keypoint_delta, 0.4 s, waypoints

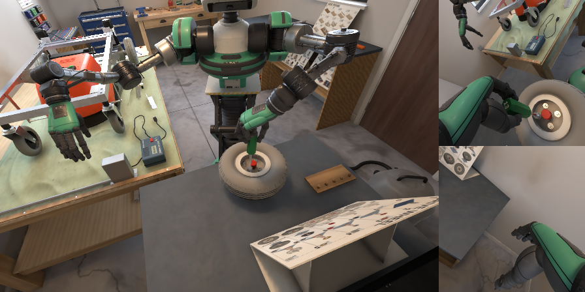R -448 408 471, 0 100 0, 39 0 -92, 95, tips 15 -8 124, 21 102 126, 4 102 125, -12 103 122, -27 100 104. L 72 431 482, 0 100 0, 99 0 -16, 24, tips 15 -26 125, 25 -65 126, 6 -64 125, -10 -43 56, -22 -42 51. Base. Camera 690, -5 69 73, 100 7 0

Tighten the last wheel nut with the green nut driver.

R499500500499500505502500496t500499500i500501499m500500500l500501499 L498502501472500484528500520t502484496i498509498m500504499r500500500l500500500 B500500500
